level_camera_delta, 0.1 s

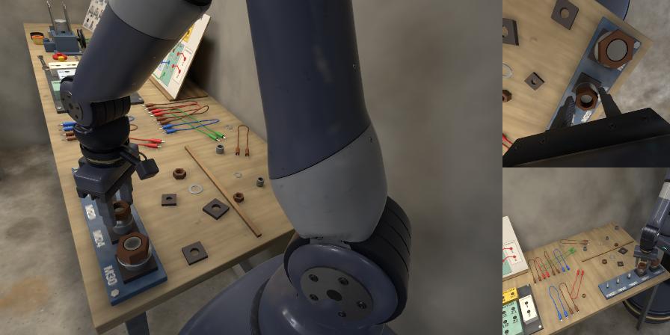R -194 404 367, -1 100 1, -17 1 -99, 47. Base. Camera 483, 9 59 80, 99 -15 0

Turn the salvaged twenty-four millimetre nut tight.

R500500500500488500500 B500500500
